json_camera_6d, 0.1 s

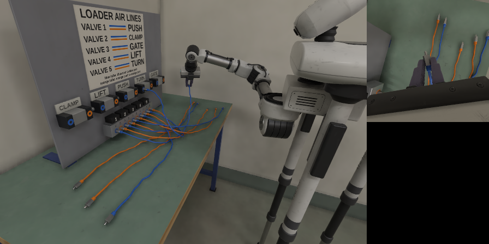R 34 -232 1179, -6 57 82, 100 -2 9, 14. Base. Camera 503, 2 -90 -44
{"arm": {"position": [0.034, -0.232, 1.179], "rotation": [-0.070, -0.823, 0.564, 0.996, -0.023, 0.090], "gripper": 0.014}, "base": [0.000, 0.000, 0.000]}

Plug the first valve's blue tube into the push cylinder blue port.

{"arm": {"position": [0.006, -0.250, 1.136], "rotation": [-0.202, -0.817, 0.540, 0.970, -0.091, 0.226], "gripper": 0.000}, "base": [0.000, 0.000, 0.000]}
